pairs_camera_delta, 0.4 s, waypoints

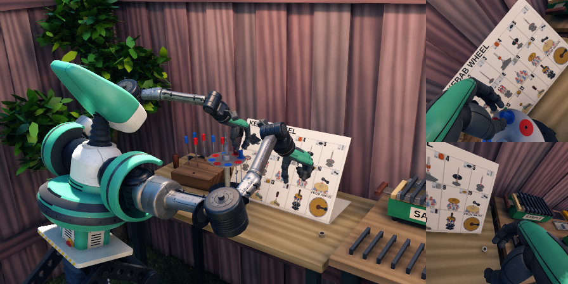R 262 115 1478, -2 87 50, 92 -17 34, 45, tips 15 17 124, 24 76 125, 7 77 125, -10 40 66, -21 39 60. L 102 17 1712, 5 91 41, -82 27 -50, 18, tips 14 -31 125, 23 -62 126, 5 -66 126, -10 -40 66, -21 -39 60. Base. Camera 888, -5 -93 -36

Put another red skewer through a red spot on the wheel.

R: position x=+0 y=+0 z=+0 grip=-1 thumb thumb_x=+0 thumb_y=+0 thumb_z=+0 index index_x=+0 index_y=+0 index_z=+0 middle middle_x=+0 middle_y=+0 middle_z=+0 ring ring_x=+0 ring_y=+0 ring_z=+0 little little_x=+0 little_y=+0 little_z=+0 | L: position x=+4 y=-34 z=+22 rotation rx=-0.5 ry=+0.9 rz=+0.1 grip=+12 thumb thumb_x=+1 thumb_y=+7 thumb_z=+0 index index_x=+1 index_y=-7 index_z=-1 middle middle_x=+1 middle_y=-4 middle_z=-1 ring ring_x=+1 ring_y=+0 ring_z=+0 little little_x=+0 little_y=+0 little_z=+0 | base forward=+0 left=+0 turn_left=+0.0
